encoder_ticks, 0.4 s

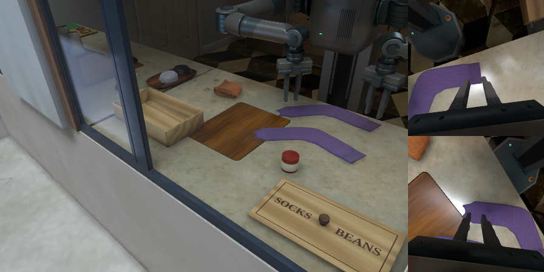R joints 89 17 -92 111 -92 89 -129, 499 5 69, 0 -1 -100, -69 72 0, 30. L joints 78 65 -80 136 86 -93 58, 424 310 69, 0 -1 -100, 21 98 -1, 36. Torso joints 596. Base. Camera 1621 583 726, -59 -58 -56, -67 74 -6
3056,2242,1004,3315,1001,3056,578,30,2934,2790,1142,3594,3027,992,2708,36,596,0,0,2048

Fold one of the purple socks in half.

3049,2232,999,3307,989,3049,581,30,2934,2802,1126,3593,3014,1002,2696,36,594,0,0,2048
